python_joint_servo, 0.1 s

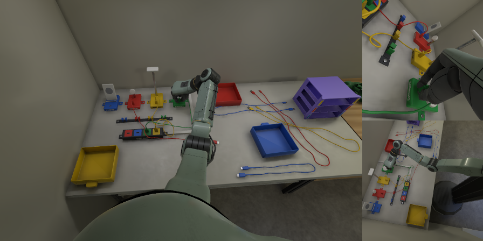R joints 30 45 60 44 -89 -87, 755 -210 45, 27 -1 -96, 50 85 14, 0, tips 8 43 149, 23 65 151, 9 54 76, -14 51 68. Torso joints 546. Base. Head -17 51. Camera 102 -22 720, 60 -18 -78, -29 -96 0
arm.servo_j([0.519, 0.784, 1.054, 0.775, -1.559, -1.518])
arm.gripper.move(0.000)
arm.move_thumb(0.008, 0.043, 0.149)
arm.move_index(0.023, 0.065, 0.151)
arm.move_middle(0.009, 0.054, 0.076)
arm.move_ring(-0.014, 0.051, 0.068)
torso.move(0.546)
base.move(0.000, 0.000, 0.000)
head.move(-0.298, 0.899)

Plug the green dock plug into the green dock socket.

arm.servo_j([0.518, 0.787, 1.043, 0.775, -1.555, -1.523])
arm.move_thumb(0.020, 0.055, 0.145)
arm.move_index(0.024, 0.057, 0.147)
arm.move_middle(0.009, 0.053, 0.082)
arm.move_ring(-0.014, 0.049, 0.072)
head.move(-0.295, 0.898)
